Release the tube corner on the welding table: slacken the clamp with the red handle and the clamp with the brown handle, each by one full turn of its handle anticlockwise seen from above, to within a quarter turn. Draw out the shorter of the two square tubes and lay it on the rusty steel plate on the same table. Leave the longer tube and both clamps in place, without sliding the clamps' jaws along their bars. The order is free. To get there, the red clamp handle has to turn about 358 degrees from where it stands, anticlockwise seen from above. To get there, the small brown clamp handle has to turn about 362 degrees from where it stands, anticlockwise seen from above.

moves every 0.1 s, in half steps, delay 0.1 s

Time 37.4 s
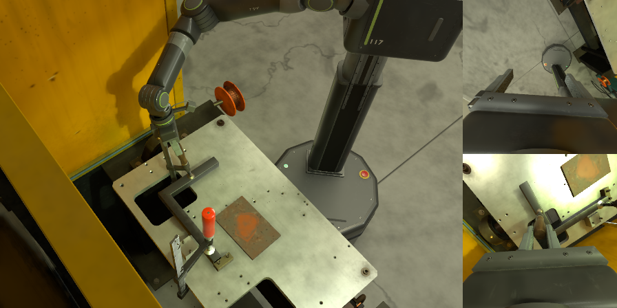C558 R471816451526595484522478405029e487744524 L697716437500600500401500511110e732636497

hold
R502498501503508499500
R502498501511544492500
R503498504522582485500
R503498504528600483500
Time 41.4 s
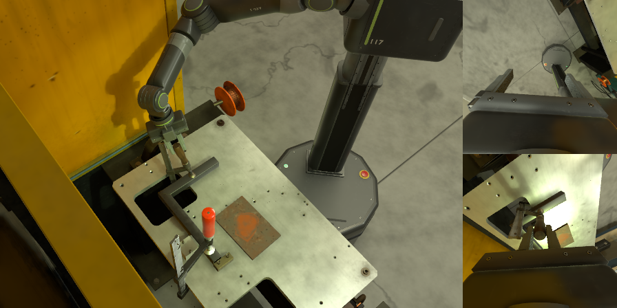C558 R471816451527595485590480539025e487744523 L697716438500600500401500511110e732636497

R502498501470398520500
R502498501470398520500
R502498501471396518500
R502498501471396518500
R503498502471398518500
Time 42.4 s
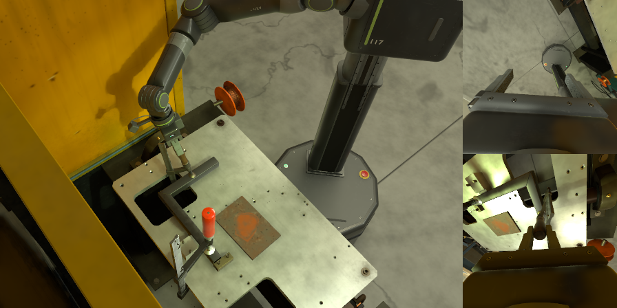C558 R471816451526595484461525588025e487744523 L697716437500600500401500511110e732637497

R495496509503490502500
R488494514507478504500
R485494515507472504500
R489494512505470503500
R492500509501476503500
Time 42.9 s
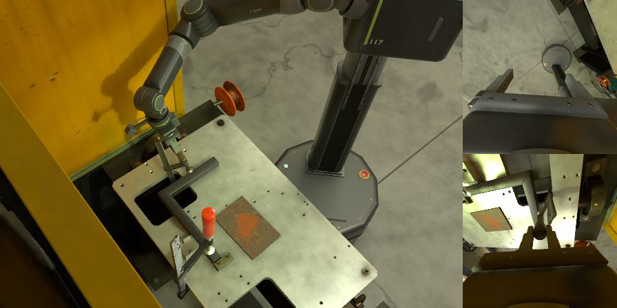C558 R468816453527596493446521581025e487745520 L697716437500600500401500511110e732636497

R497508505499484502500
R503514504
R505518503
R509514500502512501500
R514506496504522500500
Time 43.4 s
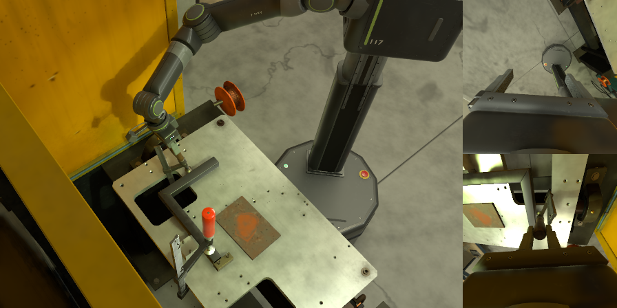C558 R467820454526596496439520576025e489749518 L697716437500600500401500511110e732637498

R516500495504528500500
R516496495503532499500
R516496495503534499500
R516494495504534497500
R516494495504532497500
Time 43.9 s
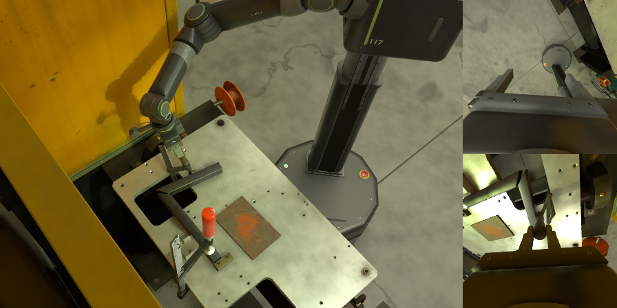C558 R471821453524597493464516592025e489750520 L697716438500600500401500511110e732637497

R514496496504532497500
R511496497503528499500
R510494499503524499500
R505494503503518499500
R500496509501514498500
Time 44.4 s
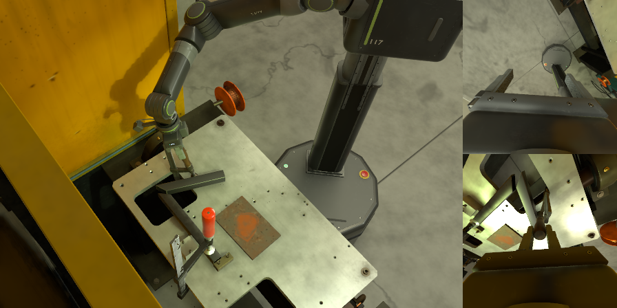C558 R473821451523597490489512599025e490750522 L697716437500600500401500511110e732637497

R496496511502516497500
R495498513504520497500
R498502508504518500500
R502504505504514500500
R503502504503510499500 L505500503
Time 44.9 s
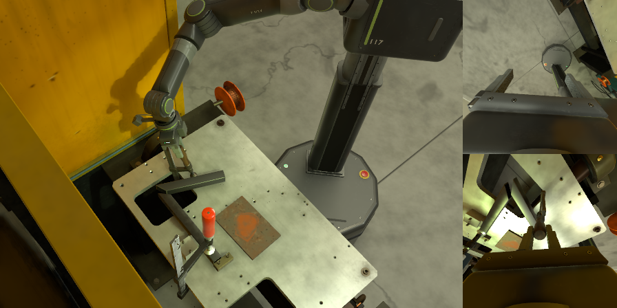C558 R472823453523597489506510599025e489749523 L697716437500600500401500511110e732637497

R502502501503506499500
hold
hold
hold
hold
R503498504500502500520
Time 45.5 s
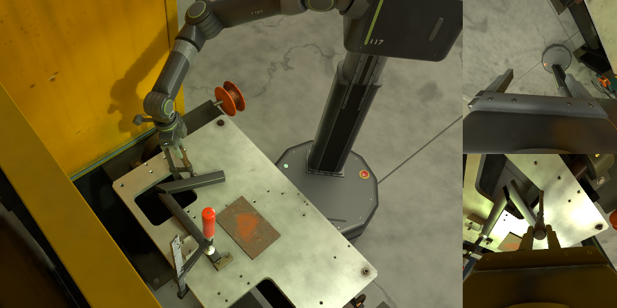C558 R472823453524597489510508599025e490750523 L697716438500600500401500511110e732636497

hold
R503498502502500501500
hold
R502498501
hold
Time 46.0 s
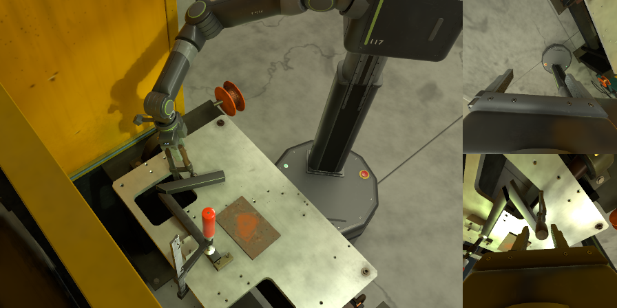C558 R472823453523597490510508599045e490750523 L698716437500600500401500511110e732637497

hold
hold
hold
R498480503
R494462506
